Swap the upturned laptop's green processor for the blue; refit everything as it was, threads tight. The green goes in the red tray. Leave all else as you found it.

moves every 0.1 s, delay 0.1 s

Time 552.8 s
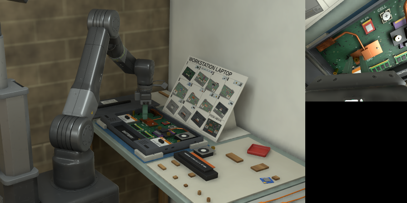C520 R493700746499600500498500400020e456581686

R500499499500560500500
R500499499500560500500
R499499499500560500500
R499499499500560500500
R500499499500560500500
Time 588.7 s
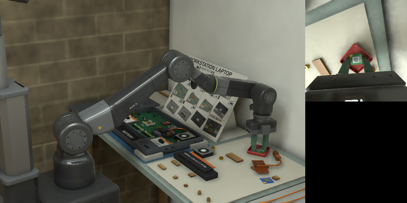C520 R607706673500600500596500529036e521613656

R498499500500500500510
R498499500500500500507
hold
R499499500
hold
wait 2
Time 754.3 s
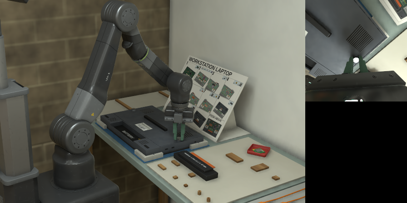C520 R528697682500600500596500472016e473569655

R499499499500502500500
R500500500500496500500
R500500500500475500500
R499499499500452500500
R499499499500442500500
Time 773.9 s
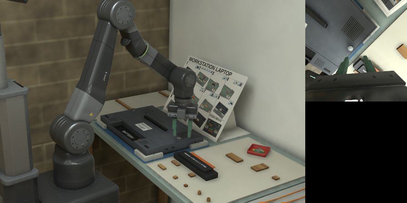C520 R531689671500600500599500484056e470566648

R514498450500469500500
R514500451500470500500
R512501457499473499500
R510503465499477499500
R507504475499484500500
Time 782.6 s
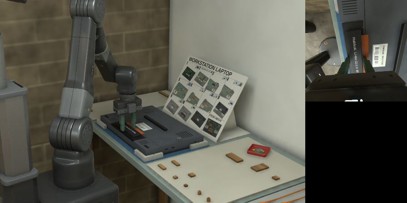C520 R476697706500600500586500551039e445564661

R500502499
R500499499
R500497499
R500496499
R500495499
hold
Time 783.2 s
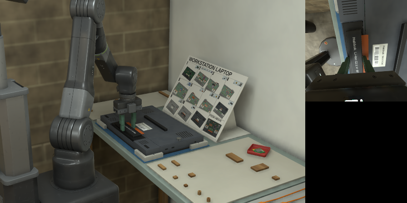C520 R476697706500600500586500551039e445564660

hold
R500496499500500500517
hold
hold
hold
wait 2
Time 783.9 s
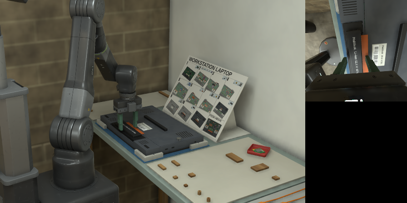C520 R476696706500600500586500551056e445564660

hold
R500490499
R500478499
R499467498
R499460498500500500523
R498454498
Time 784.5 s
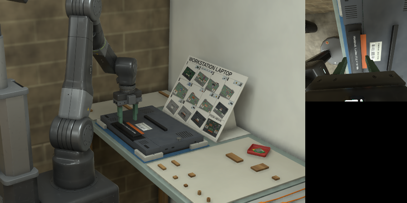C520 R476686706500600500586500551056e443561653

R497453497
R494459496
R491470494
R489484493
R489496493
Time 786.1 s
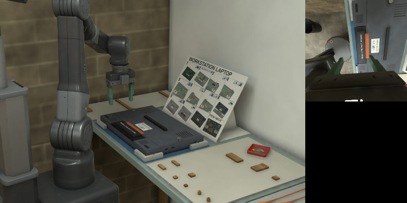C520 R469666702500600500586500551079e436556633

done
